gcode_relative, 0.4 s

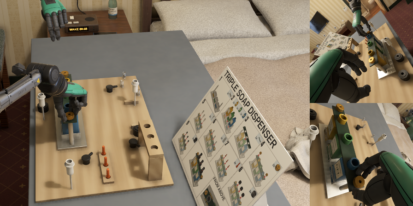R 498 -97 131, 1 0 -100, 64 77 0, 28, tips 15 25 124, 24 68 126, 6 68 125, -10 41 66, -22 40 59. L 476 278 204, 13 -28 -95, -15 94 -30, 28, tips 15 -25 124, 24 -68 125, 7 -68 125, -10 -40 66, -21 -39 60. Base. Camera 483 -1174 902, 20 80 -56, 98 -22 4

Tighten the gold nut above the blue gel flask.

T1 G91 G1 X-0.2 Y0.2 Z-1.4 A0.0 B0.2 C3.1 S16.6
T1 M100 (thumb) 0.0 1.4 0.0
T1 M100 (index) 0.0 -7.0 0.1
T1 M100 (middle) 0.0 -5.0 0.1
T2 G91 G1 X0.0 Y0.0 Z0.0 A0.0 B0.0 C0.0 S27.7
